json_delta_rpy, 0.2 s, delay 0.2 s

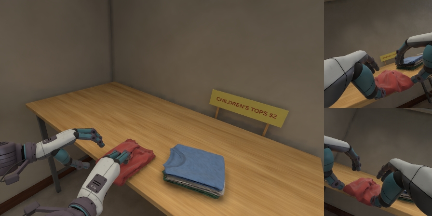R 678 -58 869, 67 34 -66, 70 1 71, 66, tips 21 15 153, 30 101 154, 6 101 154. L 677 62 872, 64 -37 -67, -72 3 -70, 66, tips 21 -15 153, 30 -101 155, 6 -101 154. Base. Camera 408 -396 1321, 75 49 -44, 58 -81 9

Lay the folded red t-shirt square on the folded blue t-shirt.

{"right": {"position": {"x": -2.8, "y": 1.5, "z": -10.4}, "rotation": {"roll": 0.2, "pitch": -0.5, "yaw": 0.0}}, "left": {"position": {"x": -3.3, "y": -0.9, "z": -12.4}, "rotation": {"roll": -0.1, "pitch": -0.7, "yaw": 0.6}, "grip": 0.55}}
